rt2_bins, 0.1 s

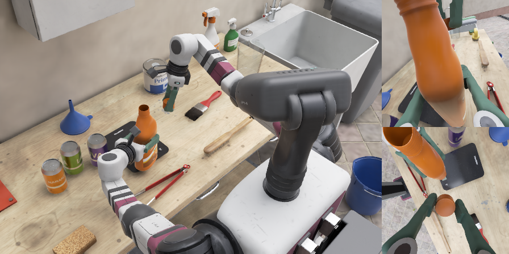R 603 -216 230, 5 24 -97, 80 -59 -10, 37. L 597 -109 151, 34 -90 -28, -93 -36 2, 58. Camera -143 464 1080, 50 -53 -69, -70 -71 4

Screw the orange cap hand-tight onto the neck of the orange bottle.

0 128 136 142 130 127 143 217 128 128 128 128 128 128 132
